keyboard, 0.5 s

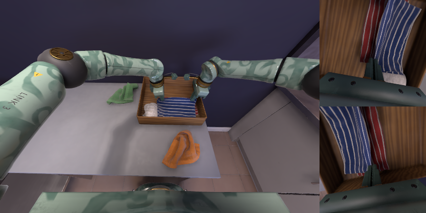R 190 460 418, -15 98 8, 1 -8 100, 2. L 15 461 422, 20 98 8, 0 9 -100, 2. Base. Head 0 52. Camera 1337, 0 79 62, 100 0 0

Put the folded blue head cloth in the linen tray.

R> f25 w22 x1 L> f26 w21 i1 x1
